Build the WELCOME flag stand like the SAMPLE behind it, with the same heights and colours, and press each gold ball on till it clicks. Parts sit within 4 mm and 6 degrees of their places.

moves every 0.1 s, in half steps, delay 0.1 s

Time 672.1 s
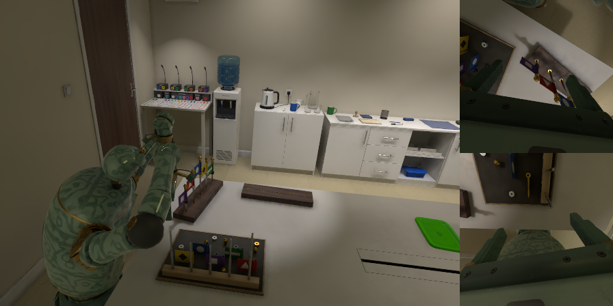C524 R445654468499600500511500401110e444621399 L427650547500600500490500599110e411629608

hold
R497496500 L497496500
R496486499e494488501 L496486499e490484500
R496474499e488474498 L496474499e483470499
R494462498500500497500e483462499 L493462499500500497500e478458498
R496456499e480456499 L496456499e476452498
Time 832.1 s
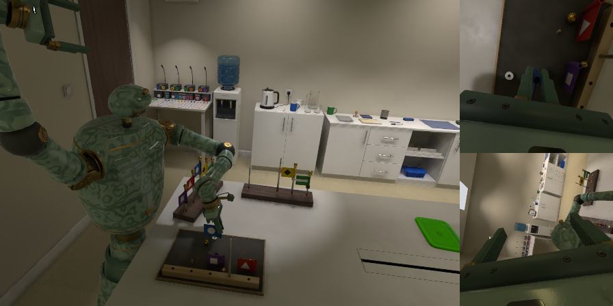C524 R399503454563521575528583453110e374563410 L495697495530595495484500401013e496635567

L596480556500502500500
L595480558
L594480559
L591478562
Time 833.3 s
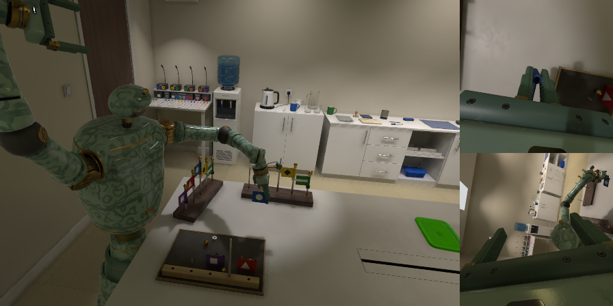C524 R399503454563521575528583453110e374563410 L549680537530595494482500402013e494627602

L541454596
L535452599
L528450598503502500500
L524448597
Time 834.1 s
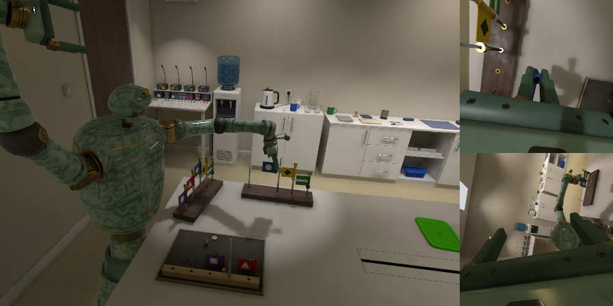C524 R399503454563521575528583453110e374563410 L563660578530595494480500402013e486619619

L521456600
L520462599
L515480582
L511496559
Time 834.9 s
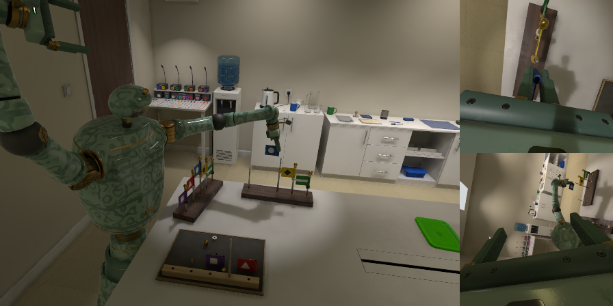C524 R399503454563521575528583453110e374563410 L569651608530595494479500402013e484616622

hold
hold
L517504496e511492483
L530508491
L526506493
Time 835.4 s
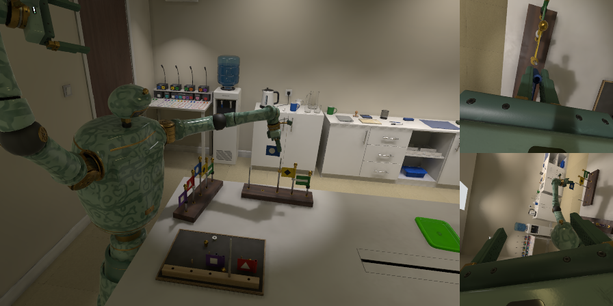C524 R399503454563521575528583452110e374563410 L572651607530595494479500402013e485615621

L513504497
L502504501
L499506502
L500510500
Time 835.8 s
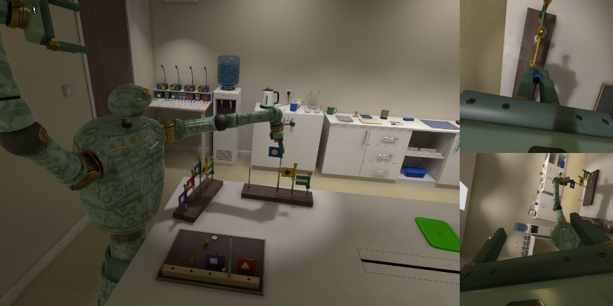C524 R399503454563521575528583453110e374563410 L574653606530595494479500402013e487615617

L500510500
hold
L499500502
hold
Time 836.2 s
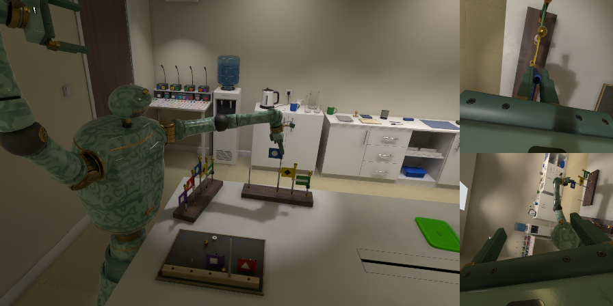C524 R399503454563521575528583453110e374563410 L574654606530595494479500402013e487616617

hold
L499536502
L499572502
L499584502
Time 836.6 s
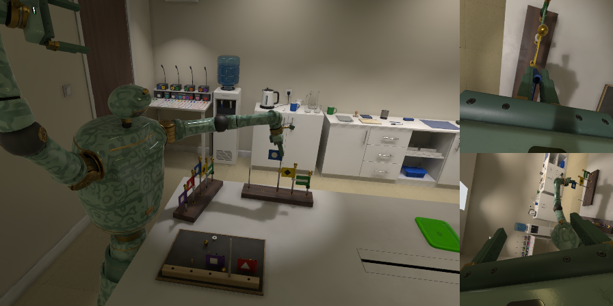C524 R399503454563521575528583453110e374563410 L574659606530595494479501402013e487617618

L500570500
L498540499
L498512499
hold
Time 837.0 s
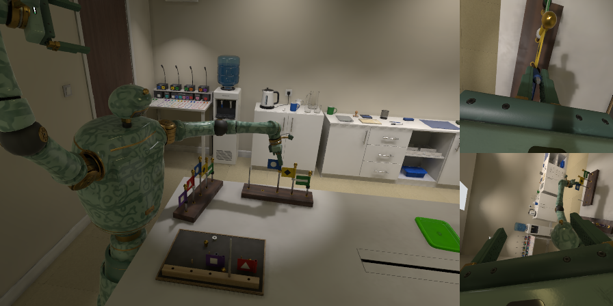C524 R399503454563521575528583453110e374563410 L574671606530595494479500402013e486623619

hold
L499500502500500500524
hold
hold
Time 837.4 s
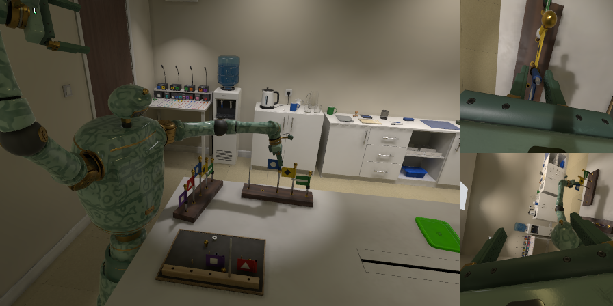C524 R399503454563521575528583453110e374563410 L574672606530595494479500402037e486623619

L500498500
hold
hold
hold
L498462499
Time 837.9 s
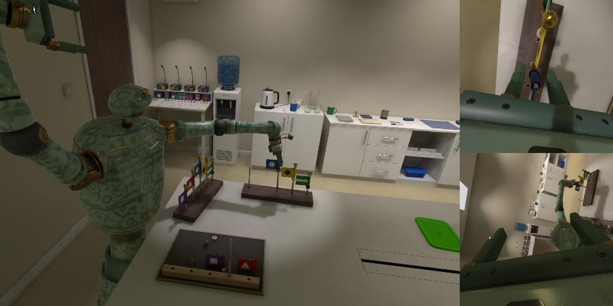C524 R399503454563521575528583453110e374563410 L574672606530595494479500402037e486623619

L498424496
L495400491
L493394484
L490394471500498500500
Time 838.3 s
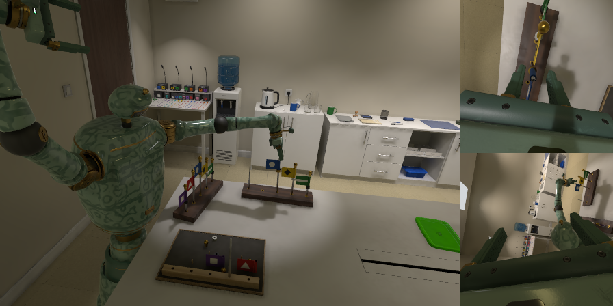C524 R399503454563521575528583453110e374563410 L574659606530595494479500402037e486618618

L486402455e506458487
L478424433501496498500
L473452413500494497500
L469490402498494499500
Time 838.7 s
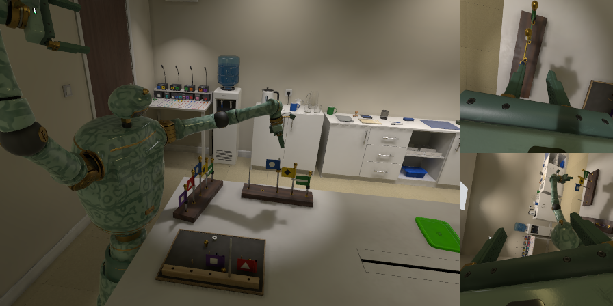C524 R399503454563521575528583453110e374563410 L571639596531595495481501402037e488610616

L468520401498494499500
L469542402498494499500
L469554405498494499500
L468562409500494500500
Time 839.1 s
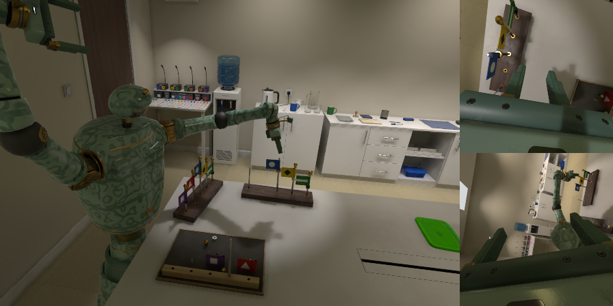C524 R399503454563521575528583453110e374563410 L564641576533594496486501401037e488612615

L469564412498494499500
L466564415498496499500e511518478
L461564419498496499500e512516476
L455562419498494499500e513520472
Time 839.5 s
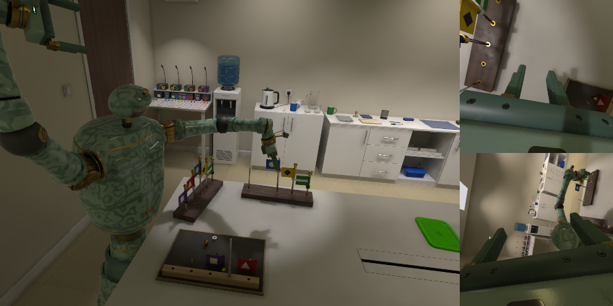C524 R399503454563521575528583453110e374563410 L558654557534594497490501400037e491616611

L451562421498494499500e514522470
L447560423500494497500
L443558427500494497500
L436556429498494499500
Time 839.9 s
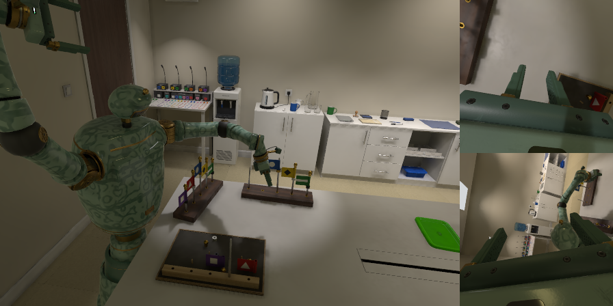C524 R399503454563521575528583453110e374563410 L547667540536593499495501400037e493621605

L431554433498494499500
L424552438501494498500
L420550440501494498500
L416548444500494497500
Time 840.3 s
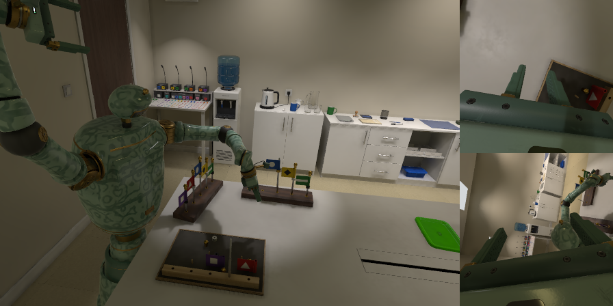C524 R399503454563521575528583453110e374563410 L533679526538593500499501400037e496625596

L413544449500494497500
L408540455498494499500
L405538458500494500500
L404538460501494498500
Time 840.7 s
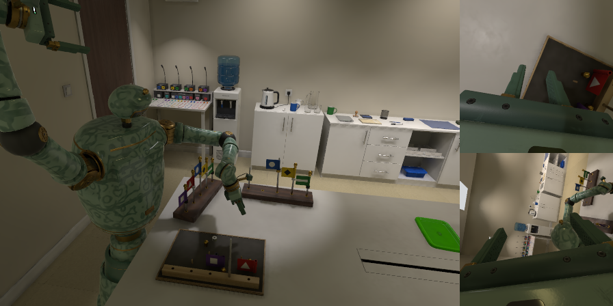C524 R399503454563521575528583453110e374563410 L514689515539592502504500400037e497630586

L402538461500494497500
L402540461498492499500
L402544461500492500500
L407548462501494498500
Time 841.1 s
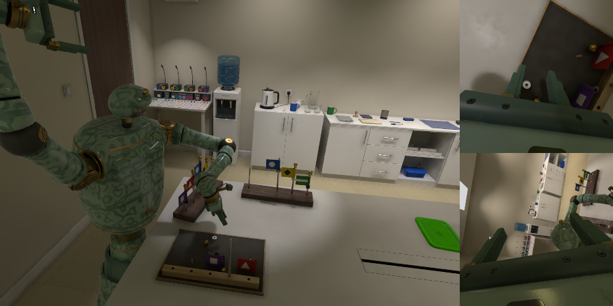C524 R399503454563521575528583453110e374563410 L494697507541591503508500400037e497634572

L414550466500494497500
L435548472
L460542483500498500500
L481524492
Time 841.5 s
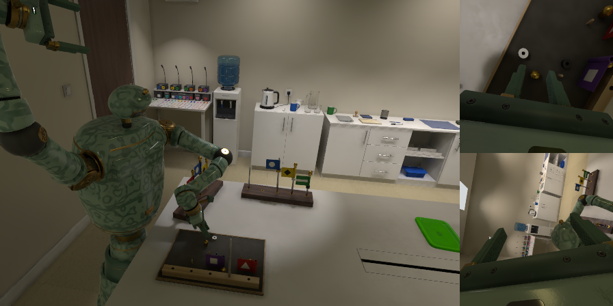C524 R399503454563521575528583453110e374563410 L476708500542590506512500401037e492641556

L494508498
hold
hold
L506520502
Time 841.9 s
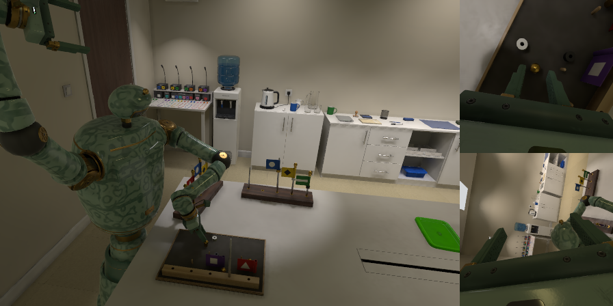C524 R399503454563521575528583453110e374563410 L474711499542591506513501401037e491643553

L510542503
L512548505
L510540503
L507524501
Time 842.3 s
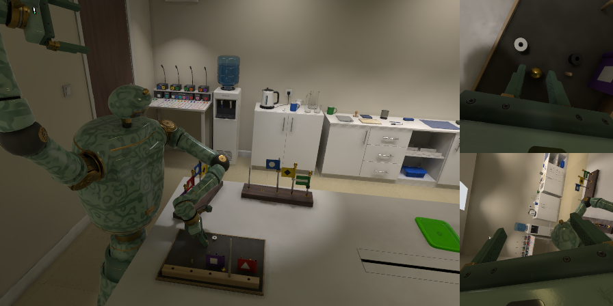C524 R399503454563521575528583453110e374563410 L476719499542591506513501401037e489647555

hold
hold
hold
L499498502500498500463
hold
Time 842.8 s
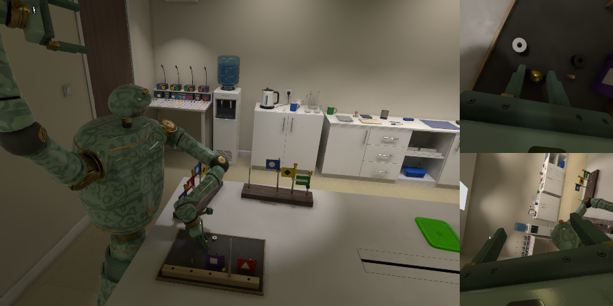C524 R399503454563521575528583453110e374563410 L477721499542591506513501401037e488649556

hold
hold
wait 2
L521474512500496500500
L542450527500492500500
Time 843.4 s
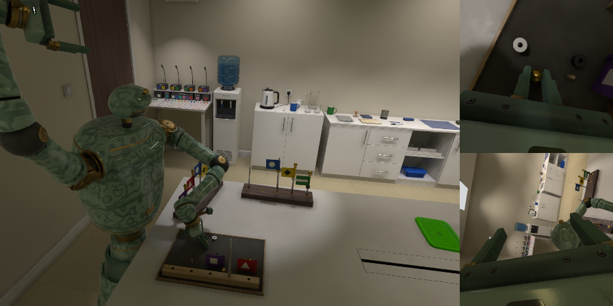C524 R399503454563521575528583453110e374563410 L477721500542591506514501401020e488649556

L567444542500488500500
L580454553500484500500
L589460558500480500500
L591466559500480500500
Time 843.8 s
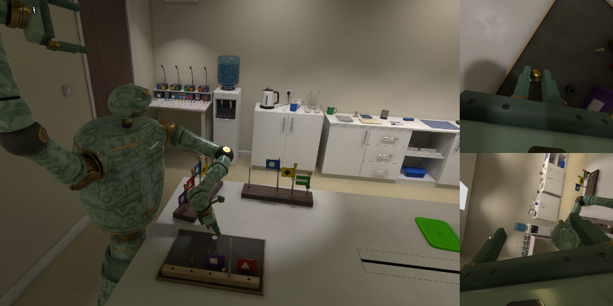C524 R399503454563521575528583453110e374563410 L492710509541591510523500403020e494641566

L591468559500482500500
L591470559501482498500
L588468562501480498500
L583464566500480500500
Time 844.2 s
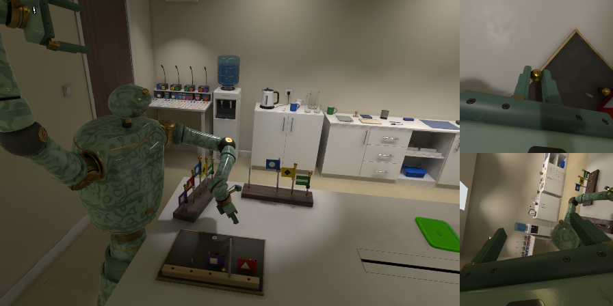C524 R399503454563521575528583453110e374563410 L511703521539591516537501407020e497635580

L578458569500482500500
L575456572500482500500
L571452574500482500500
L564450576501482498500
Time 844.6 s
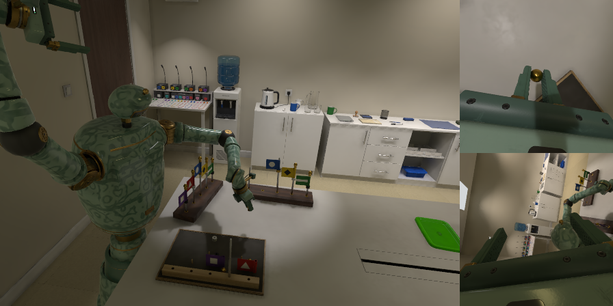C524 R399503454563521575528583453110e374563410 L528695536536591521549501413020e496629592

L560444578501482498500
L556442580501482498500
L553440580500482500500
L548438581500484500500
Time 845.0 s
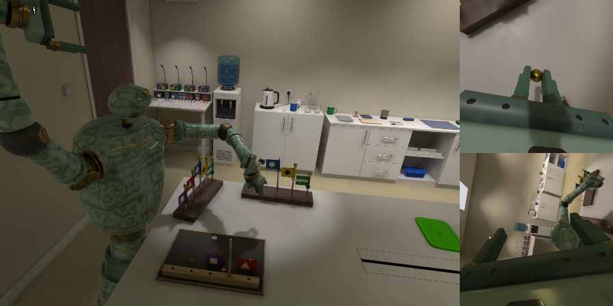C524 R399503454563521575528583453110e374563410 L541683552533591526560500420020e494623602

L544438582500484500500
L542436584501484498500
L544438585501484498500
L544440585500484500500
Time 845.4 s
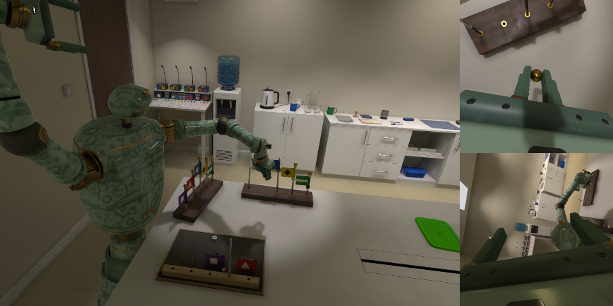C524 R399503454563521575528583453110e374563410 L551670569530591529569500428020e491618610

L544444585500486500500
L547448588501486498500
L550458590501486498500
L551468589501488498500
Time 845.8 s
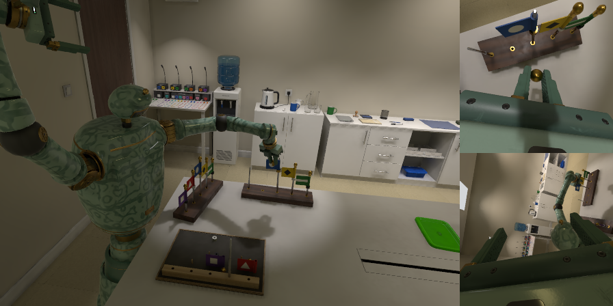C524 R399503454563521575528583453110e374563410 L561659588526591532577500436020e489614614

L547484575
L535496555501498498500
L520502529
hold
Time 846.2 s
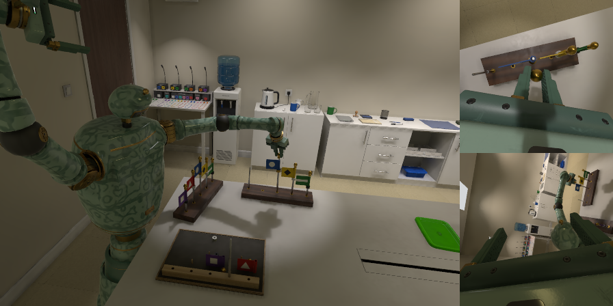C524 R399503454563521575528583453110e374563410 L570656602525591533579501439020e490614613

L500498500501500498500
L498498499
L500500503
L503504518
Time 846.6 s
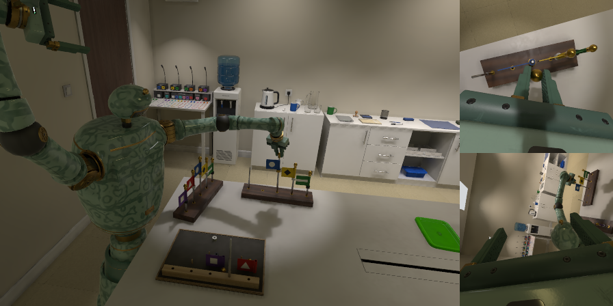C524 R399503454563521575528583453110e374563410 L570656602525591534579500439020e490614612

L509508533
L507506529
L503504515
L499504504
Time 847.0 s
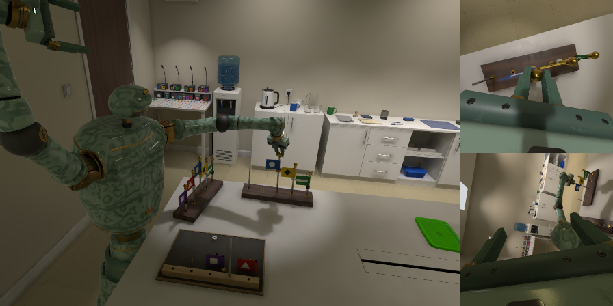C524 R399503454563521575528583452110e374563410 L572657608525591534579500439020e490615613

L499508502
L500510500
L500510500
hold
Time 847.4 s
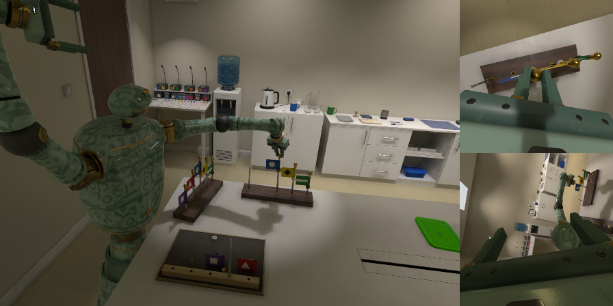C524 R399503454563521575528583453110e374563410 L572659608525591534579500439020e489615613

hold
hold
hold
L503504500
L506508499e504498493
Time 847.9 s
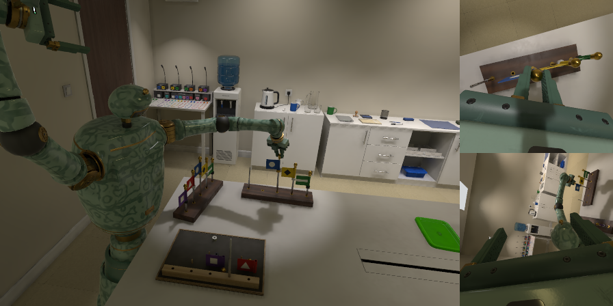C524 R399503454563521575528583453110e374563410 L572660608525591534579500439020e489616613

L506510499e502496494
L506510499
L506514499
L508518499
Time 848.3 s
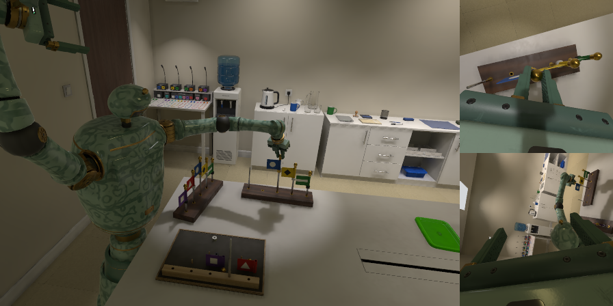C524 R398503454563521575528583453110e374563410 L573661607526590534579500439020e490615612

hold
hold
hold
L500506503
L500496503497500503500
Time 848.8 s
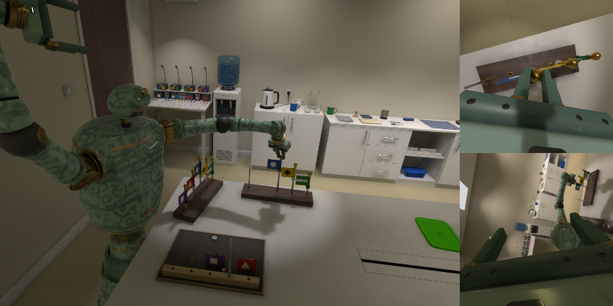C524 R398503454563521575528583453110e374563410 L574661607526590534579500439020e491615610

L502496501498500506500
L498496499496500507500
L496498499
L497500500
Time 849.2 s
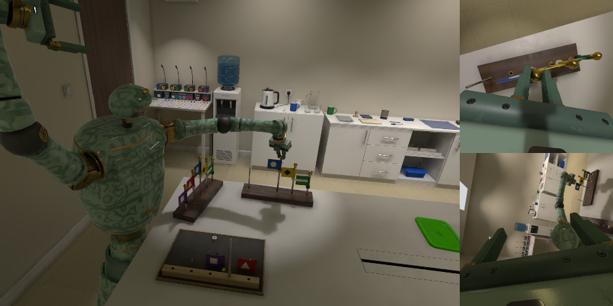C524 R399503454563522575528583452110e374563410 L574661607523592533579502439020e492615609

hold
L500500500502500501517
hold
hold
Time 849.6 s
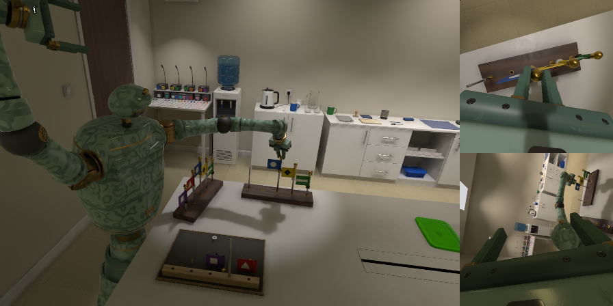C524 R399503454563521575528583453110e374563410 L574661607523592532579502439021e492615609

hold
hold
hold
L483486470
L466476438498502499500
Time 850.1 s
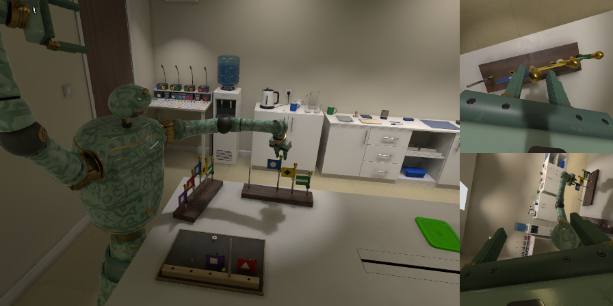C524 R399503454563521575528583453110e374563410 L574661607522592533579503439037e492615608

L455476416500508497500
L450484407501512498500
L448496400501514498500
L448508400503516497500
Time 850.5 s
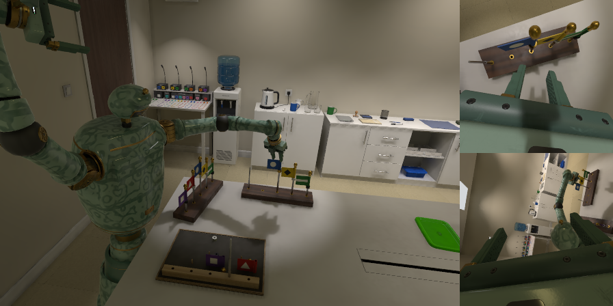C524 R399503454563521575528583453110e374563410 L564657589526591532575502434037e490614612

L449518401503520497500e504498493
L451526402503522497500
L451532402502524494500
L451538405502526494500
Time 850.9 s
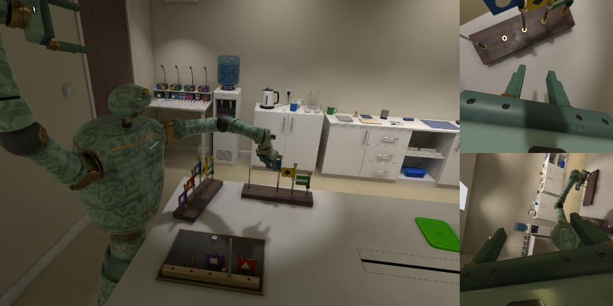C524 R399503454563521575528583453110e374563410 L553661568534589530565501424037e491614610

L453542407502528494500
L454544408504528495500
L454542408504528495500
L454540405502528494500
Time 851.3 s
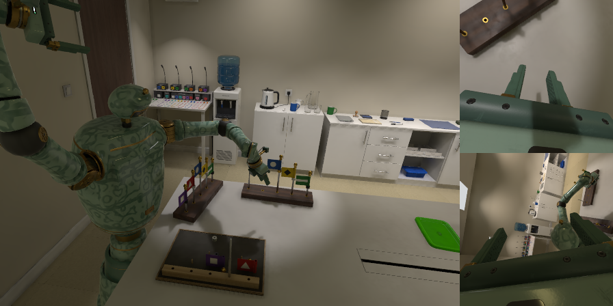C524 R399503454563521575528583453110e374563410 L543670549543587524548500413037e494618604

L454538405501528493500
L452536404501528493500
L451532402501530493500
L451528402502530491500
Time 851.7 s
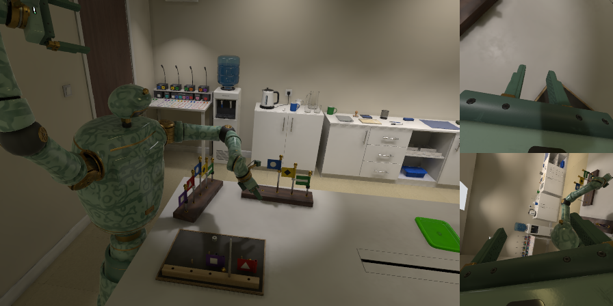C524 R399503454563521575528583452110e374563410 L533678529552584516529500404037e497623593

L452524401502530491500
L452522401501530493500
L450520400499530492500
L449516398499530492500e496514427
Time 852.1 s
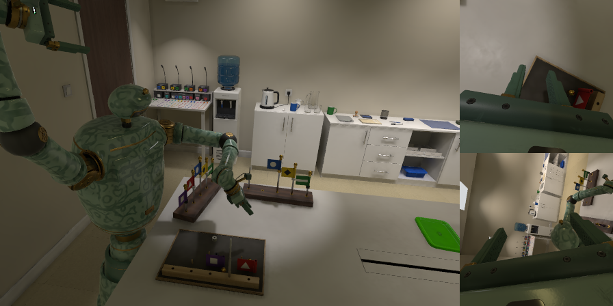C524 R399503454563521575528583453110e374563410 L523684508559581504508500400037e498628578

L447512397499530492500
L447508397499530492500
L446508399498530493500
L449510398496532492500
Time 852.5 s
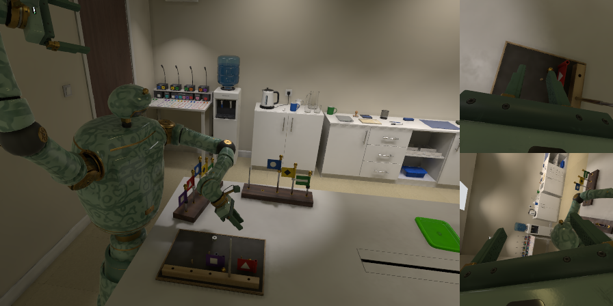C524 R399503454563521575528583453110e374563410 L512686486563577491486500401037e496631562

L448516400496532492500
L448522400499530492500
L451534405498528493500
L456548415498526493500
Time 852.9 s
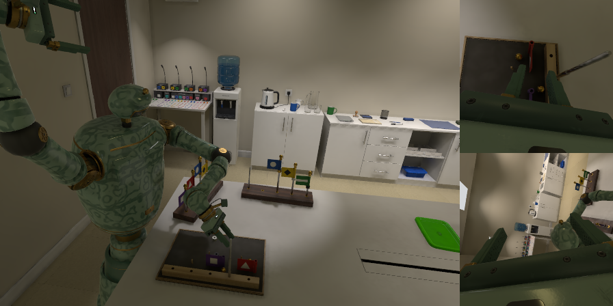C524 R399503454563521575528583452110e374563410 L501690464564573476465500406037e490635546

L469554443497518495500
L484550472498510496500
L496532492
L498512499
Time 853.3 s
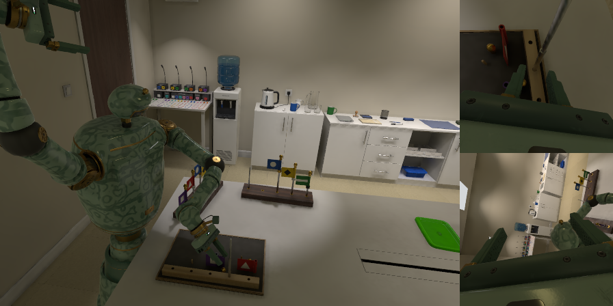C524 R399503454563521575528583453110e374563410 L495701454563571468455501411037e483642537

hold
hold
L515512494
L527526489
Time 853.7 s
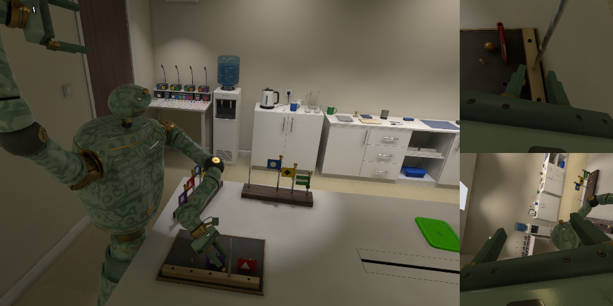C524 R399503454563521575528583453110e374563410 L495702454563571468454500411037e483643537

L530534486
L527532486
L526528488
L522522489
